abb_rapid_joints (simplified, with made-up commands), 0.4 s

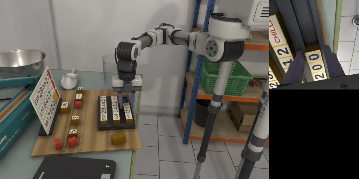R joints 75 83 -92 134 85 -92 -30, 578 -42 45, 0 2 -100, -100 1 1, 35. Torso joints 661. Base. Camera 669 707 521, -14 -87 -47, -99 14 3
MoveAbsJ [75.5,83.5,-92.2,134.5,84.7,-92.0,-30.4], v10, fine, tool0;
g_MoveTo 34.8;
Set_torso [660.6];
Set_base [0.0,0.0,0.0];

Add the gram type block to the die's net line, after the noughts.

MoveAbsJ [75.5,85.6,-87.0,131.0,89.2,-94.1,-43.8], v100, fine, tool0;
g_MoveTo 37.7;
Set_base [0.1,0.0,0.0];
